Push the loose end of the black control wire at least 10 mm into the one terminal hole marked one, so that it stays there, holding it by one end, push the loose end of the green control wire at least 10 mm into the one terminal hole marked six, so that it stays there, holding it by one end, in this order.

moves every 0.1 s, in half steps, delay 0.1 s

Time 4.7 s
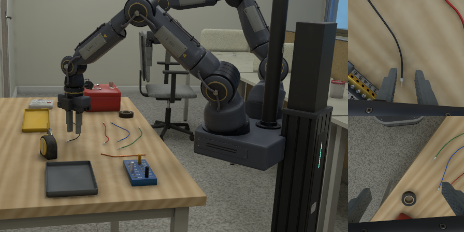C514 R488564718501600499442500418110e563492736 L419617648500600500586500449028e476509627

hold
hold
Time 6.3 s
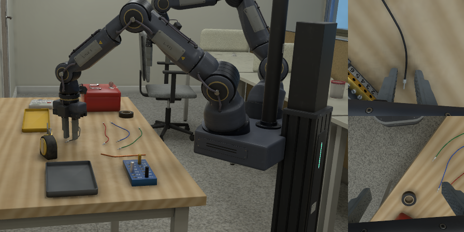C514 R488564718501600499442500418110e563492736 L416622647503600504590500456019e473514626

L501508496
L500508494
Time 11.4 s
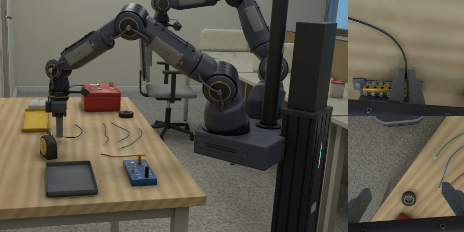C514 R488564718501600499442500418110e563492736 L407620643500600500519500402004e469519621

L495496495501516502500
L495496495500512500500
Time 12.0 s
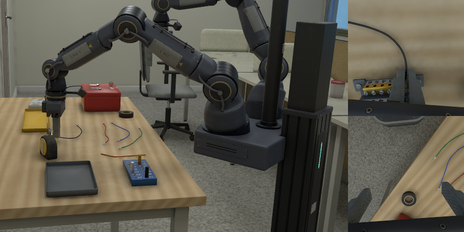C514 R488564718501600499442500418110e563492736 L405620642501600500509500400004e468521620

hold
hold
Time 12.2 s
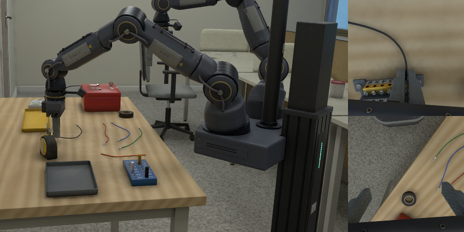C514 R488564718501600499442500418110e563492736 L405620642500600500509500400004e469520620

L502496501
hold
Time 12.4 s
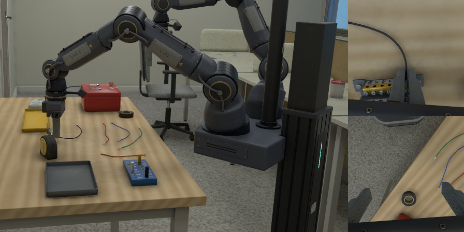C514 R488564718501600499442500418110e563492736 L405620642500600500509500400004e469520620

hold
L501500502498494515500
L501502502497488528500
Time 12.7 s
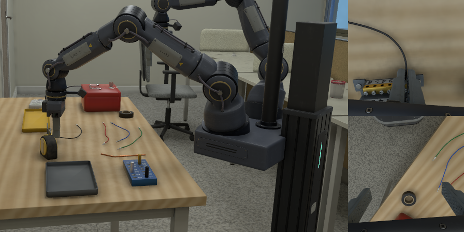C514 R488564718501600499442500418110e563492736 L405620642499600500509500400004e469520620

L501504504495484535500
L501504504497484532514
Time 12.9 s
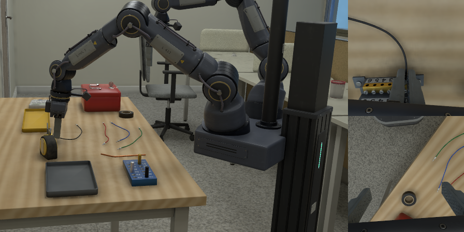C514 R488564718501600499442500418110e563492736 L405620642487599498515500401004e471516621

L501502504498490521500
hold
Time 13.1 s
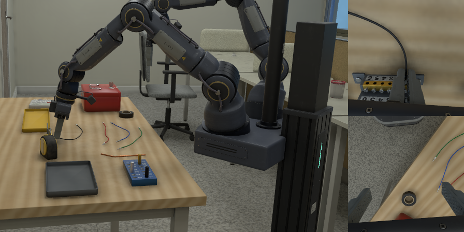C514 R488564718501600499442500418110e563492736 L405621642476597496520501402011e474512624

hold
hold
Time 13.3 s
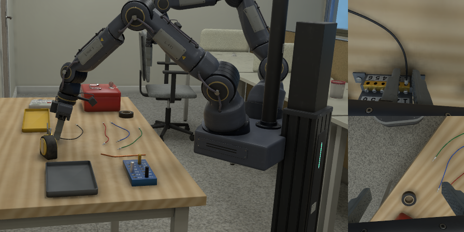C514 R488564718501600499442500418110e563492736 L405621643475597495521501402018e474512625

hold
L512482499500498500510
L525468499499498498500
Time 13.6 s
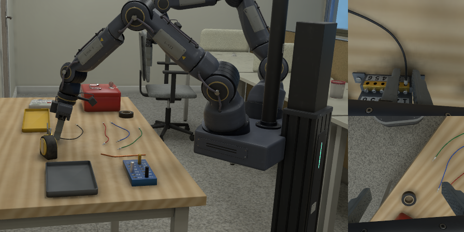C514 R488564718501600499442500418110e563492736 L405621642475597495521501402025e475511624

L553458497500492494500
L579460494502482487500
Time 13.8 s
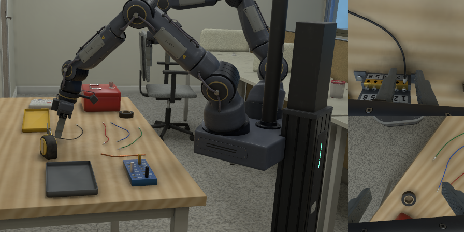C514 R488564718501600499442500418110e563492736 L408617642476597495522500402028e478507624

L600466493503470482500
L606476493505462482500
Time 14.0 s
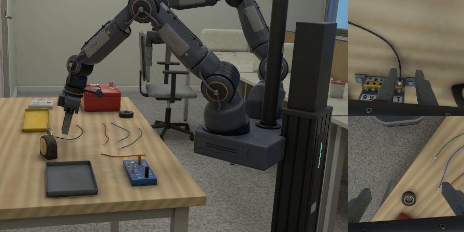C514 R488564718501600499442500418110e563492736 L415614642480598495527500404028e481504623

L612484493508454483500
L612488491508450485500
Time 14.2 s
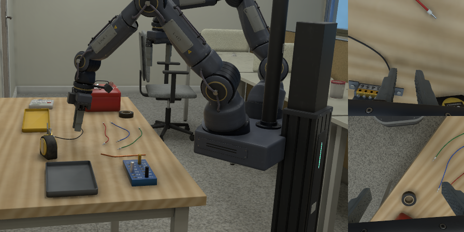C514 R488564718501600499442500418110e563492736 L425612641487599494539500408028e485500622

L612494491510450485500
L610500492510450485500
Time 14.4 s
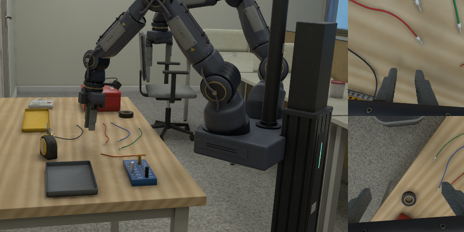C514 R488564718501600499442500418110e563492736 L436611640493600496555500416028e491496621

L604510487507454490500
L594520486503460497500
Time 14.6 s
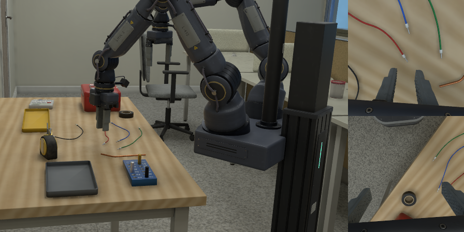C514 R488564718501600499442500418110e563492736 L447611639498600499569500427028e495493618

L570532484500470500500
L549540484500478500500
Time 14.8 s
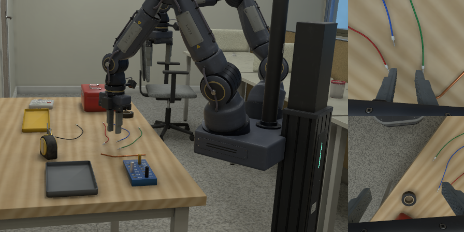C514 R488564718501600499442500418110e563492736 L457613638500600500579500438028e499491617

L525538487499488498500
L512530490
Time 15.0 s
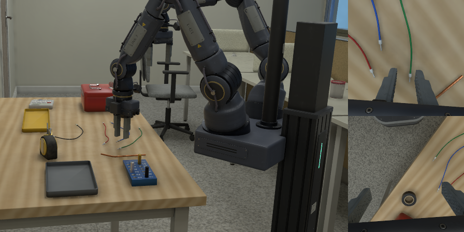C514 R488564718501600499442500418110e563492736 L463618636500600500584500446028e497491619

L503516495500498500500
hold
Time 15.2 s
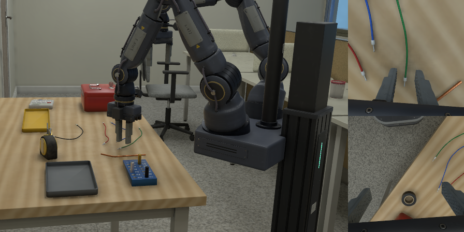C514 R488564718501600499442500418110e563492736 L463620635501600500585499447028e496492619

hold
hold
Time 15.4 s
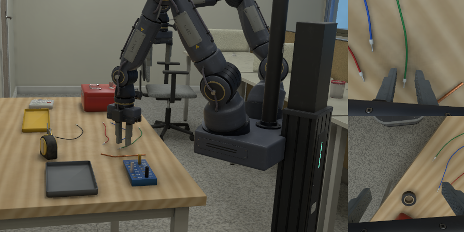C514 R488564718501600499442500418110e563492736 L463621635500600500585500447028e495492619

L502500499501500498487
L500504500507500496500
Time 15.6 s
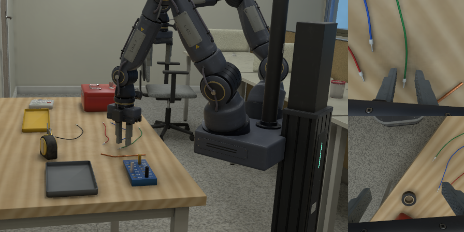C514 R488564718501600499442500418110e563492736 L463621635500600500585500447028e495492619

L499506498511500495500
L497508497
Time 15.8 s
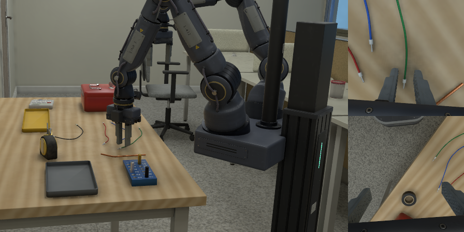C514 R488564718501600499442500418110e563492736 L463622635503600504585500447015e494494617

L498508494
L499510496
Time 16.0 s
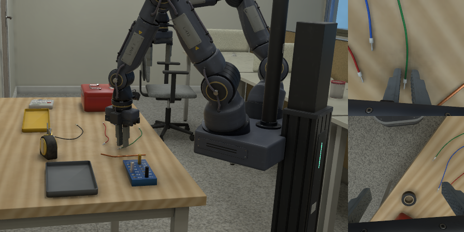C514 R488564718501600499442500418110e563492736 L463623634503600505585500447015e493494616

L499508496
L498508494
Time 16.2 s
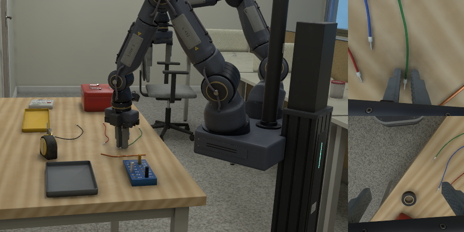C514 R488564718501600499442500418110e563492736 L462624634503600505585500447015e492495616

L498508494
L502498499
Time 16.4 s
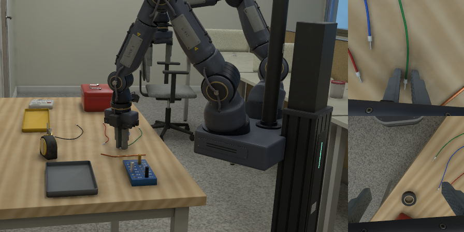C514 R488564718501600499442500418110e563492736 L462624634503600505585500447015e492495616

hold
L502498501
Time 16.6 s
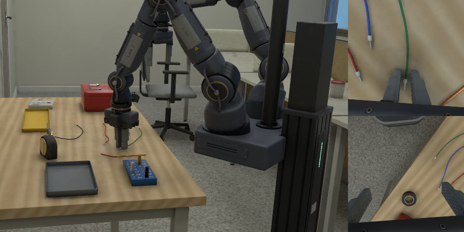C514 R488564718501600499442500418110e563492736 L462624634503600505585500447015e492495616

hold
hold
hold
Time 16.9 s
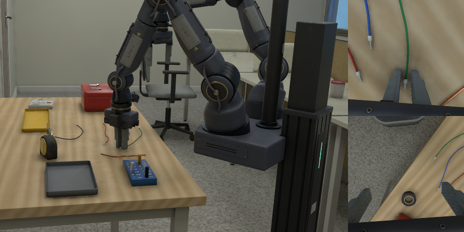C514 R488564718501600499442500418110e563492736 L462624633503600505585500447015e492495616

L502498499500500500485
hold
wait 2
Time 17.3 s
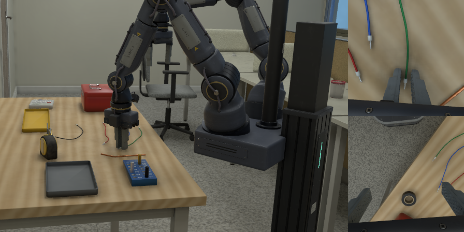C514 R488564718501600499442500418110e563492736 L462624633503600505585500447009e492495616

hold
hold
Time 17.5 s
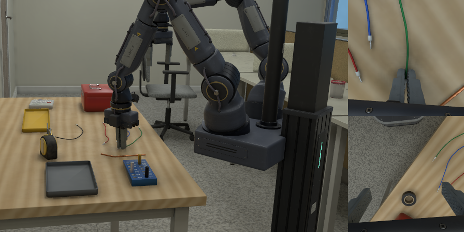C514 R488564718501600499442500418110e563492736 L462624633503600505585500447004e492495616

L502494501
L502484501497500503500
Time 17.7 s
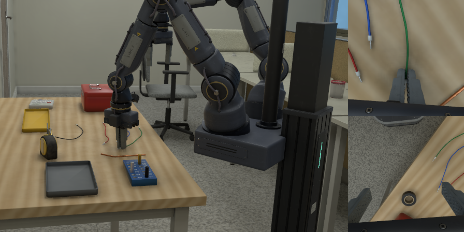C514 R488564718501600499442500418110e563492736 L462624633503600505585500447004e492495616

L501474502493500504500
L497468503493500504500
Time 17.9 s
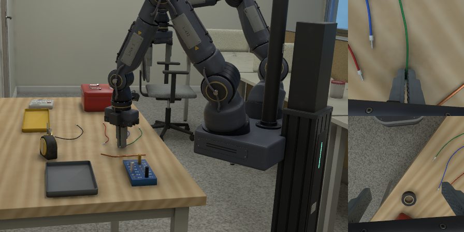C514 R488564718501600499442500418110e563492736 L462622634502600503585500447004e494493617

L493470504493500504500
L495482504
